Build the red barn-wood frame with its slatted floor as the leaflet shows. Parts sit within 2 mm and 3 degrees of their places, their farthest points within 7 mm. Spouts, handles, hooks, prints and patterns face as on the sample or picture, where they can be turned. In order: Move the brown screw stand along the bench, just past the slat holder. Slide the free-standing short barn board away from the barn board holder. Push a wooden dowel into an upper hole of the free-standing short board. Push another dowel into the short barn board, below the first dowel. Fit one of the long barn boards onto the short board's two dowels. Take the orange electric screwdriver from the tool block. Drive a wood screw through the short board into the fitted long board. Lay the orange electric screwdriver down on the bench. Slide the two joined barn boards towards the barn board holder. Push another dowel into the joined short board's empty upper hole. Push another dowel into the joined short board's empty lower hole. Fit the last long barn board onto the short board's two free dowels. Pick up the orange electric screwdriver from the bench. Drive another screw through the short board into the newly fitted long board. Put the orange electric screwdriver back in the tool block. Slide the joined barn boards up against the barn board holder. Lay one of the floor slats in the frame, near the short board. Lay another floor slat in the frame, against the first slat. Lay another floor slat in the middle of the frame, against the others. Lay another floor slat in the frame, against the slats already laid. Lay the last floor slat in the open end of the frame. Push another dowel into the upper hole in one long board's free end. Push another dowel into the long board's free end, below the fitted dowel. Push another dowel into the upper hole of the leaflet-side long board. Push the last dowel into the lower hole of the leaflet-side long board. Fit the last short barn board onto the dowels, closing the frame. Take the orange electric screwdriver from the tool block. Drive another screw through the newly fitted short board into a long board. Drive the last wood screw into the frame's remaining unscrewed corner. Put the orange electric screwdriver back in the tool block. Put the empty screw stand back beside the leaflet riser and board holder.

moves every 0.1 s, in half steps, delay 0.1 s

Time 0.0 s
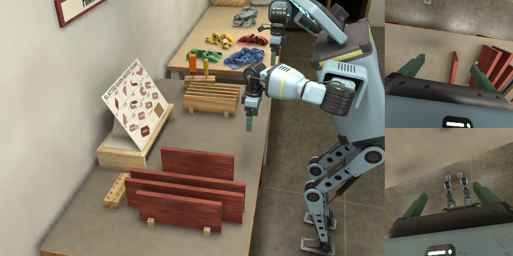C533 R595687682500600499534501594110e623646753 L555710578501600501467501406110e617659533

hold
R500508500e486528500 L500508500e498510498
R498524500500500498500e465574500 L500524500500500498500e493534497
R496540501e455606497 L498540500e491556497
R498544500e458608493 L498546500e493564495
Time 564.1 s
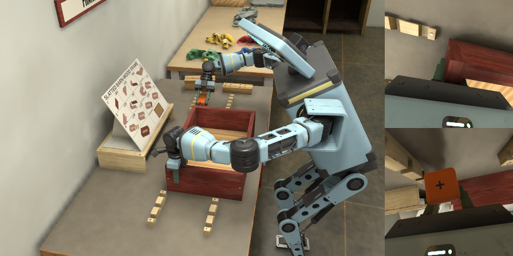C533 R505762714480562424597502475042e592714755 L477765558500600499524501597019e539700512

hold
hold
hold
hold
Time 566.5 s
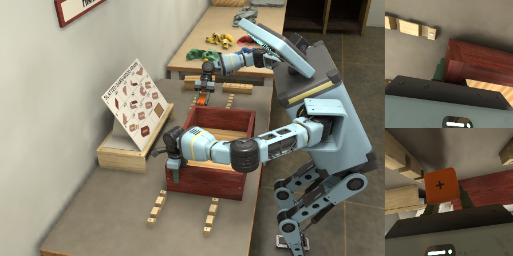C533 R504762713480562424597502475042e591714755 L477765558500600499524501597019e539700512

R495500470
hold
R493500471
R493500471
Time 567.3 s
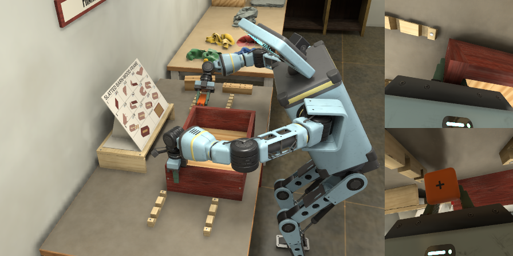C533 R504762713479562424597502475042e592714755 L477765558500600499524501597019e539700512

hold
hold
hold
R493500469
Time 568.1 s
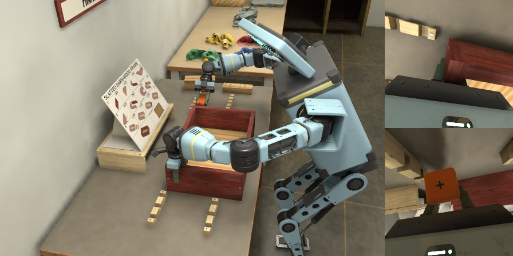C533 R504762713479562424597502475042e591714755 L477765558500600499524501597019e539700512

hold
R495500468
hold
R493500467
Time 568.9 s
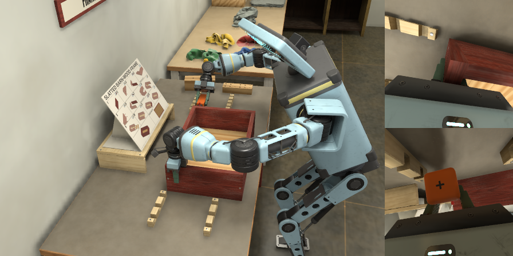C533 R504762712479562424597502475042e591714755 L477765558500600499524501597019e539700512

hold
hold
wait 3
R494500464
hold
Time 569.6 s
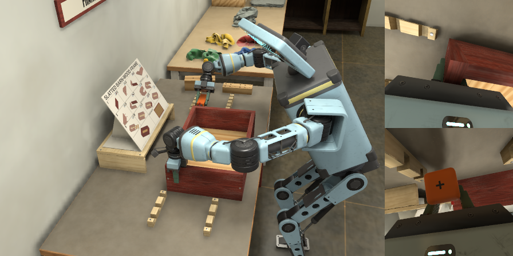C533 R504762712479562425597503475042e592714755 L477765558500600499524501597019e539700512

hold
R495502466
hold
hold
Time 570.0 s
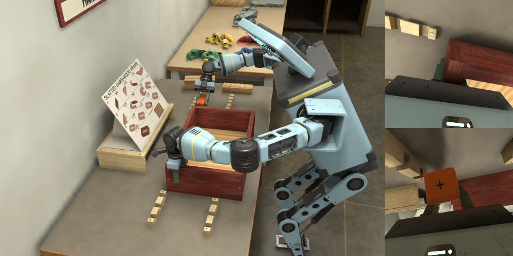C533 R504762712479562425597503475042e592714755 L477765558500600499524501597019e539700512

hold
R495500470
R498500474
R499500482 L500500514
R501500494 L500500510
R503500506 L499500506
R507498517 L499500504500500500531
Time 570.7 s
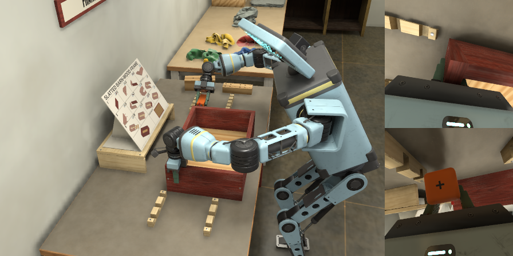C533 R504762712479562424597501475042e591715755 L477765558500600499524501597019e539700512

R509496531 L498500502
R506494536504500499500 L500498500
R501490542514500500500 L500490500
R498482549522500500500 L500476500
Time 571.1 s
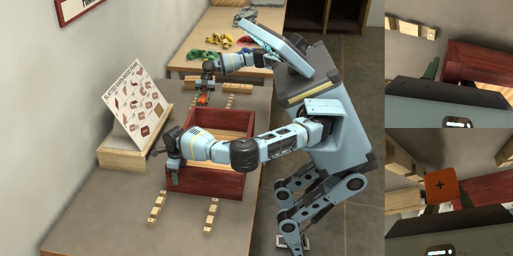C533 R505762718480562424597500475042e592715755 L477765558500600499524501597050e539700512

R495474556530498499500 L502452500
R492470562536498498500 L502434500
R490466562538498498500e486466498 L500426500
R490466562538498498500e483464497 L500430500
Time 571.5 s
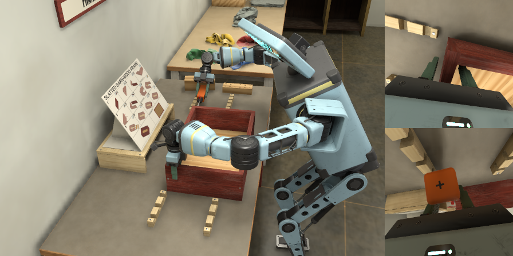C533 R504757730482577439597505477042e591710756 L477755558500600499524501597050e539696512

R490466562538498498500 L500444500
R492468562538498496500 L500468500
R492466562540498496500 L502486500
R490464562538498496500 L500496500502502500500
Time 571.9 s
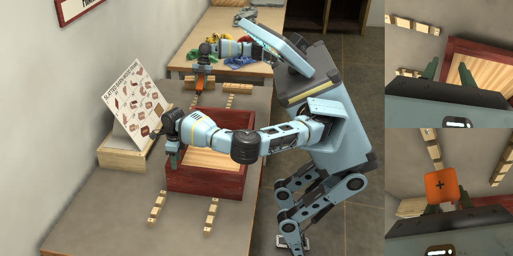C533 R503750744485592463598508480042e588703755 L477744558500600499524501597050e540691512

R490464562538498496500
R492464562538496496500 L500502498500500500500
R492464562539496494500
R490462562539496494500e473470484
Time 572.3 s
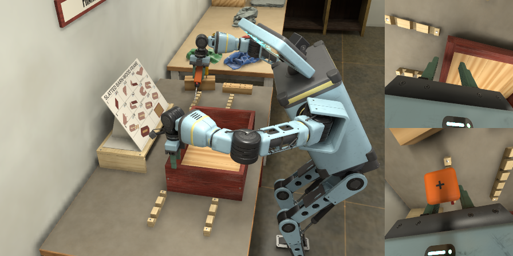C533 R501743758489599491598510485042e583698752 L477743558500600500524500597050e540690512

R490460562538496494500e477472483
R492460562538496494500e477474485
R492460562539496492500
R492460564539496492500
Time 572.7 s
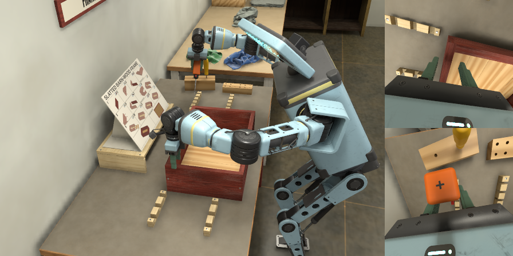C533 R499735771494598519599508490042e578692749 L477743558500600500524500597050e540691512

R490460560537498492500
R490460560537498492500
R491462554535496492500
R493468546529496493500
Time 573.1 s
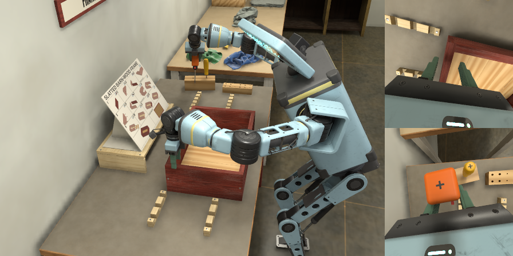C533 R498726785500589546600504493042e572688744 L477743558500600500524500597050e540691512

R495476531521498494500
R497484521513500496500
R497492509
hold
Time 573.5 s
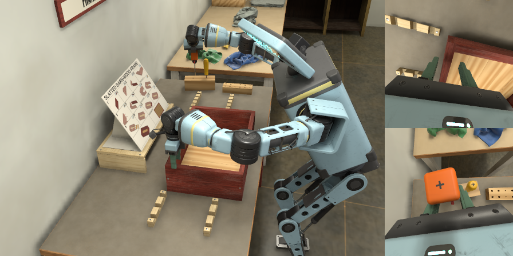C533 R497721793503580560600500495042e569687741 L477743558500600500524500597050e540691512

hold
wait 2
R500500498502500500500
hold
hold
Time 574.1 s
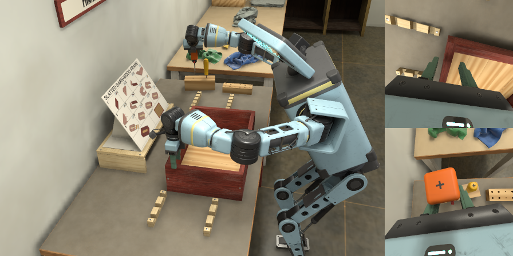C533 R496721793503580561600500495042e569687741 L477743558500600500524500597050e540691512

R502498500
hold
hold
R496500503
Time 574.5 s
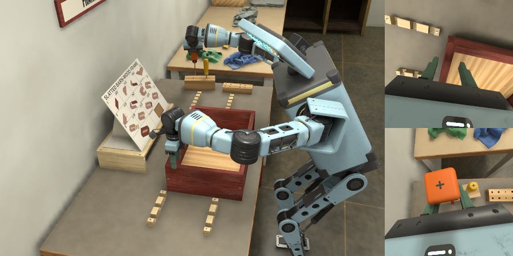C533 R497721793503579561600500495042e569687741 L477743558500600500524500597050e540691512

R493506505
R489514510
R486518512500498500500
R488516512
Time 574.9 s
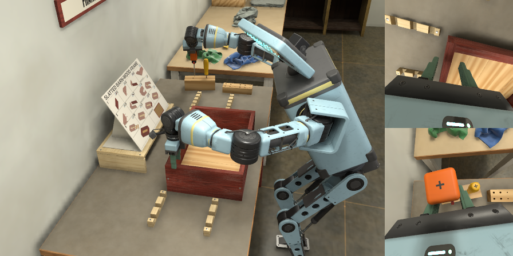C533 R495723795503579561600500495042e567688739 L477743558500600500524500597050e540691512

R491508508
R496504503
R500504500
R500506500
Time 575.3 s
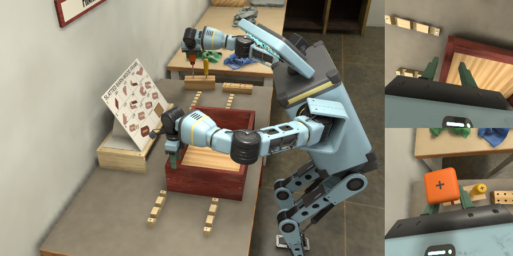C533 R493726797503580561600500495042e564690737 L477743558500600500524500597050e540691512

R500508500
R500510498
R500510498
R500506498
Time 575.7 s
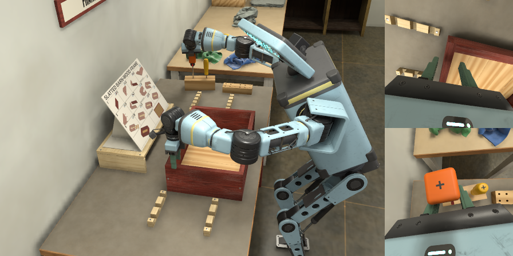C533 R493728797503579561600500495042e564691737 L477743558500600500524500597050e540691512

R502502500
R502500500
hold
hold
